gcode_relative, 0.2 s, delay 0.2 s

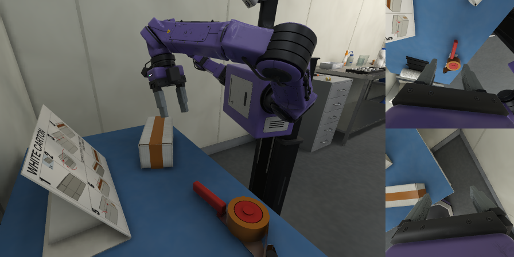R 436 -380 322, 34 -3 -94, -9 -100 0, 94. L 447 219 279, -15 31 -94, -91 -42 0, 60. Base. Camera 531 757 473, -23 -88 -42, -97 25 1

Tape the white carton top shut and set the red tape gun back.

T1 G91 G1 X0.0 Y0.0 Z0.0 A0.0 B0.0 C0.0 S94.0
